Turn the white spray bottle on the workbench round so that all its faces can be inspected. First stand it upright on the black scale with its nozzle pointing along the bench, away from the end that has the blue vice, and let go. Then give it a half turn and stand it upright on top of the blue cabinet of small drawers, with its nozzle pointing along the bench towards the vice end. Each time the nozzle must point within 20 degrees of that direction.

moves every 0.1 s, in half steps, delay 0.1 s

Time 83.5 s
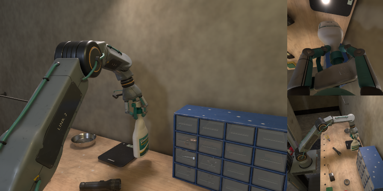C511 R488569464530595509574471560023t500479646i517509646m485509646e450503382

R451490516501450501500
R448492516501450501500
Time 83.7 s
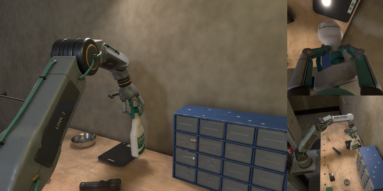C511 R483569466528595514563471572023t500479646i517509646m485509646e448501380

R448496516500448503500
R448498516500448503500
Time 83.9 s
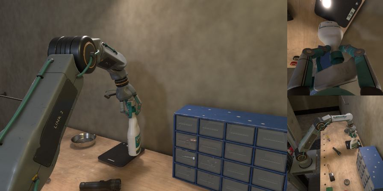C511 R480569467526595517555471578023t500479646i517509647m485509646e447500380

R451500516499448501500
R452502514500450500500
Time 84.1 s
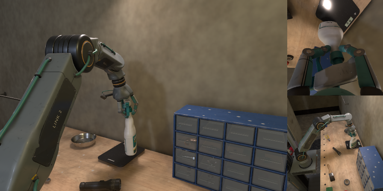C511 R474569469521595521540472587023t500479646i517509646m485509646e445500379

R452504514500450500500
R453504513500450503500
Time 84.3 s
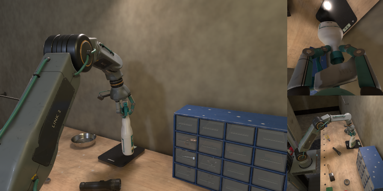C511 R472570471519595523530472591023t500479646i517509647m485509646e445499379

R456504513500448503500
R458504511500448503500
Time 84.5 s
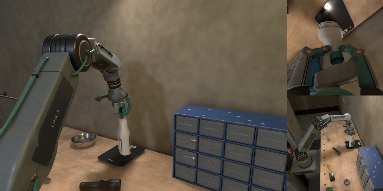C511 R466571472514596526514472595023t500479646i517509646m485509646e444499379

R460506511500448500500i471483479m526484482
R459506510499450501500
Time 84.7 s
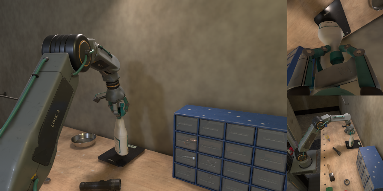C511 R463572474510596527500473596023t500479646i517509646m485509646e444500380

R462506510499450501500
R465506510499452501500
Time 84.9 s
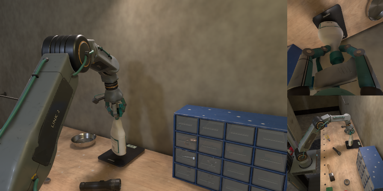C511 R460573475506596528487473595023t500479646i517509646m484509646e443501381

R470506507500456500500
R476508504501464501500
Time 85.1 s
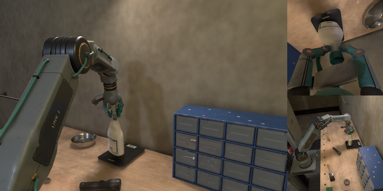C511 R457574476503596528477473594023t500479646i517509646m484509646e443501381

R484514501501476501500
R493520499
